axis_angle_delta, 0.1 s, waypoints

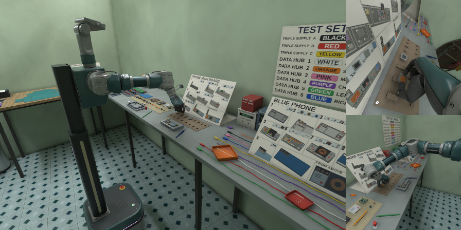R 593 -132 23, 9 -3 -100, -10 -100 2, 11, tips 18 28 107, 17 65 108, 6 43 69, -10 41 61, -21 40 55. Base. Camera -192 -1189 565, 51 76 -39, 82 -58 -5

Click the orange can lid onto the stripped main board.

position: -0.5 -0.2 0.8; gripper: 0.8; thumb: 0.0 0.2 -0.1; index: 0.0 -0.3 -0.1; middle: 0.0 0.0 0.1; ring: 0.0 0.0 0.1; little: 0.0 0.0 0.0
base: 0.0 0.0 0.0
